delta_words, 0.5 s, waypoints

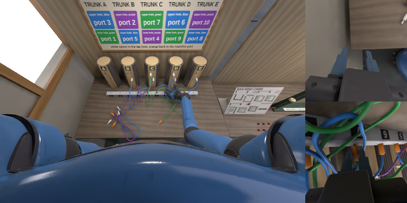R 136 814 544, -53 57 63, -76 0 -65, 15. L -548 640 114, -22 84 50, 91 35 -19, 36. Base. Head 0 62. Camera 1738, 0 88 47, 100 0 0

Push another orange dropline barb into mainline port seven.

R near 1 tipnear 1 tipright 1 close 15 L away 2 tipaway 0 B500500500
